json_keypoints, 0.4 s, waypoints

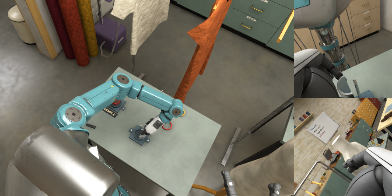R 427 -103 744, 46 89 0, 88 -46 -15, 96, tips 15 -12 123, 21 106 124, 4 106 125. L 339 290 140, -28 31 -91, 74 67 0, 20, tips 15 -23 124, 15 -71 125, 6 -45 63. Base. Camera 149 -106 1247, 20 45 -87, 96 -27 8
{"right": {"points": [371.4, -209.5, 744.1, 376.0, -76.6, 753.3, 477.7, -129.5, 735.3], "thumb": [15.0, -12.0, 123.1], "index": [21.2, 105.6, 124.3], "middle": [4.0, 106.3, 125.3]}, "left": {"points": [372.9, 253.0, 249.1, 353.7, 303.8, 140.3, 324.4, 277.1, 140.2], "thumb": [14.9, -23.1, 124.1], "index": [14.8, -70.6, 124.9], "middle": [6.4, -44.8, 63.0]}, "base": [0.0, 0.0, 0.000]}

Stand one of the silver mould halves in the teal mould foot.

{"right": {"points": [371.3, -209.5, 744.2, 376.0, -76.6, 753.3, 477.6, -129.5, 735.4]}, "left": {"points": [367.3, 258.2, 247.1, 342.6, 304.0, 138.2, 324.4, 287.4, 138.2], "thumb": [17.9, -50.6, 115.7], "index": [19.0, -43.8, 116.0], "middle": [6.4, -44.8, 62.9]}, "base": [-0.1, -0.2, 0.000]}
